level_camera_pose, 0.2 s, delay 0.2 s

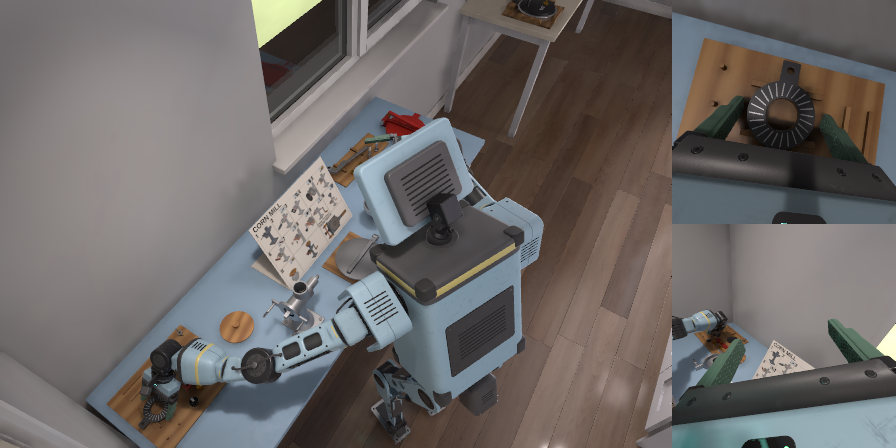R 91 1008 1000, -99 7 -9, -11 -41 90, 110. L -580 1530 453, -30 83 -47, -84 1 55, 100. Base. Camera 1561, -1 80 60, 100 1 0
R523752500401507491489459590110 L355883363470583453416501555100 B500500500

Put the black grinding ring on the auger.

L355883363470583454416501555060
